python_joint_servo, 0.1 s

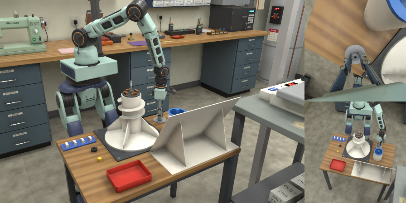R joints -27 59 17 109 -50 19 44, 361 287 25, 1 0 -100, 64 -77 0, 26. Torso joints 403. Base. Camera 1421 -655 737, -71 58 -40, 63 77 1
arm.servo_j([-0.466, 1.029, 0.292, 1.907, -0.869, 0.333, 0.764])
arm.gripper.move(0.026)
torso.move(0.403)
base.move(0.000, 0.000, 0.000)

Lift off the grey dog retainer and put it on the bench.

arm.servo_j([-0.468, 1.026, 0.291, 1.909, -0.869, 0.332, 0.765])
arm.gripper.move(0.040)
